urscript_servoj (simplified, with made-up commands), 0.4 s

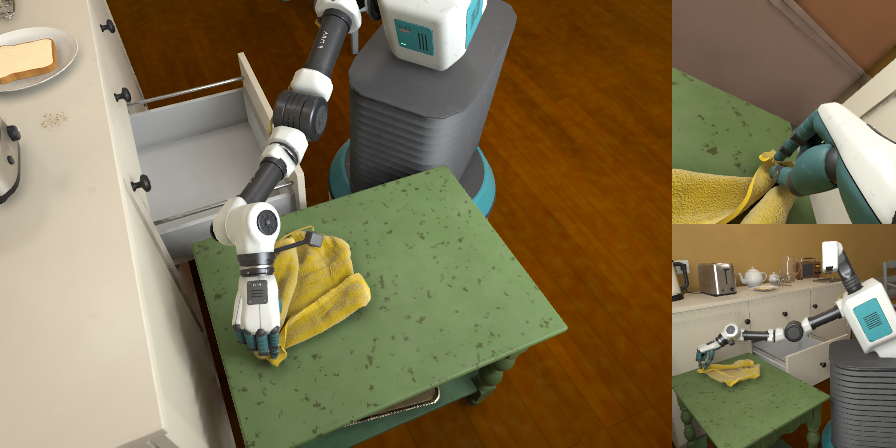R joints 88 -8 33 -149 43 138, 858 53 580, 28 20 -94, 79 51 35, 0, tips 14 35 125, 16 53 126, 7 44 68, -10 41 61, -21 40 55. Torso joints 20. Camera 1096 311 1383, -53 -29 -80, -48 88 0
servoj([1.5325, -0.1327, 0.5742, -2.6070, 0.7506, 2.4166])
rq_move(255)
set_thumb([0.014, 0.035, 0.125])
set_index([0.016, 0.053, 0.126])
set_middle([0.007, 0.044, 0.068])
set_ring([-0.010, 0.041, 0.061])
set_little([-0.021, 0.040, 0.055])
set_torso([0.020])

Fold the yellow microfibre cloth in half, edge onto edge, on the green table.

servoj([1.5656, -0.1352, 0.4608, -2.5900, 0.6746, 2.3797])
rq_move(254)
set_thumb([0.015, 0.043, 0.123])
set_index([0.018, 0.045, 0.123])
